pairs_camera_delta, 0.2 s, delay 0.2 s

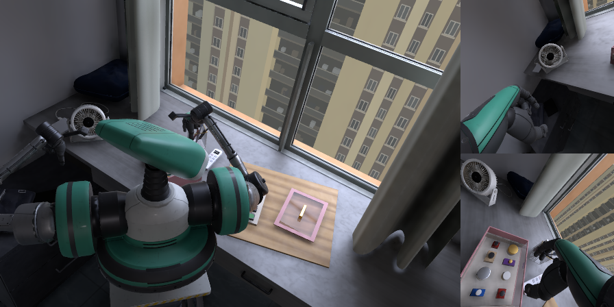R -168 -77 1598, -12 73 67, -28 -67 69, 58, tips 15 10 125, 24 83 126, 6 83 125, -10 40 66, -22 39 59. L -601 13 1391, -12 73 67, 42 65 -64, 23, tips 15 -21 124, 15 -73 126, 7 -44 74, -10 -40 66, -22 -39 60. Base. Camera 2046, 13 -73 -67

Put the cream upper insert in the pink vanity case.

R: position x=+9 y=+0 z=-7 rotation rx=+0.2 ry=-1.3 rz=-1.2 grip=-13 thumb thumb_x=+0 thumb_y=+9 thumb_z=+0 index index_x=+0 index_y=-8 index_z=+0 middle middle_x=+0 middle_y=-9 middle_z=+0 ring ring_x=+0 ring_y=+0 ring_z=+0 little little_x=+0 little_y=+0 little_z=+0 | L: position x=+0 y=+0 z=+0 grip=+1 thumb thumb_x=+0 thumb_y=+0 thumb_z=+0 index index_x=+0 index_y=+0 index_z=+0 middle middle_x=+0 middle_y=+0 middle_z=+0 ring ring_x=+0 ring_y=+0 ring_z=-1 little little_x=+1 little_y=+0 little_z=+0 | base forward=+0 left=+0 turn_left=-0.1
